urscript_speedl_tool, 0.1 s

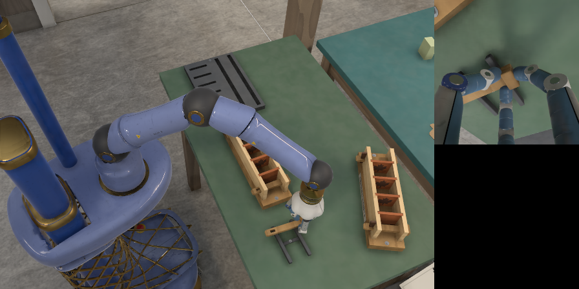R 234 1106 533, 0 100 0, 78 0 -62, 17, tips 0 -16 146, 15 9 146, -15 8 145. Base. Camera 1153, -1 81 59, 100 1 0

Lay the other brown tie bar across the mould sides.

speedl(in_tool([0.131, 0.005, -0.161, 0.00, 0.00, 0.00]), a=5)
rq_move(251)
set_thumb([0.000, 0.000, 0.000])
set_index([0.000, 0.000, 0.000])
set_middle([0.000, 0.000, 0.000])
set_base([0.000, 0.000, 0.00])
